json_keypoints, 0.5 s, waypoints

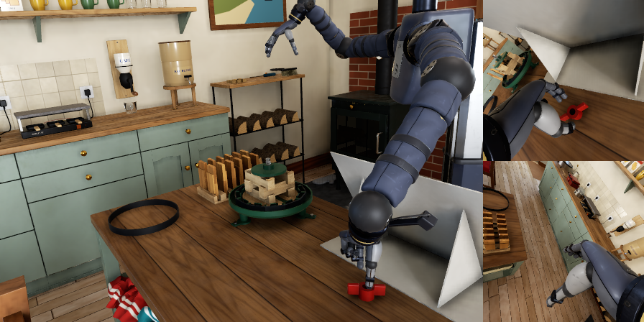R 530 -302 495, 0 0 -100, 100 0 0, 96, tips 15 -12 123, 21 106 124, 4 106 125, -13 107 122, -28 104 102. L 272 624 63, 0 0 -100, -4 100 0, 53, tips 15 -13 124, 24 -80 125, 6 -81 126, -10 -40 66, -21 -39 60. Base. Camera 361 1363 560, 21 -93 -30, -98 -20 -7
{"right": {"points": [530.4, -302.5, 615.1, 472.4, -302.5, 495.1, 588.4, -302.4, 495.1], "thumb": [14.9, -12.1, 123.1], "index": [21.1, 105.7, 124.2], "middle": [4.0, 106.3, 125.3], "ring": [-12.5, 106.7, 121.6], "little": [-28.1, 104.4, 102.2]}, "left": {"points": [271.8, 623.4, 183.3, 270.7, 659.9, 63.4, 273.6, 587.4, 63.3], "thumb": [14.8, -12.8, 124.4], "index": [23.6, -79.9, 125.3], "middle": [6.1, -80.8, 125.5], "ring": [-9.6, -39.9, 66.2], "little": [-21.3, -38.7, 59.6]}, "base": [0.0, 0.0, 0.000]}

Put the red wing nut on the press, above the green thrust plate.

{"right": {"points": [530.6, -302.7, 614.9, 472.5, -302.8, 494.9, 588.5, -302.7, 494.8], "thumb": [14.9, -12.0, 123.1]}, "left": {"points": [271.9, 621.4, 145.1, 270.6, 657.9, 25.2, 273.5, 585.2, 25.1], "thumb": [14.9, -12.4, 124.3], "index": [23.6, -80.1, 125.3], "middle": [6.1, -81.2, 125.5], "ring": [-9.7, -40.0, 66.4], "little": [-21.1, -38.7, 59.6]}}
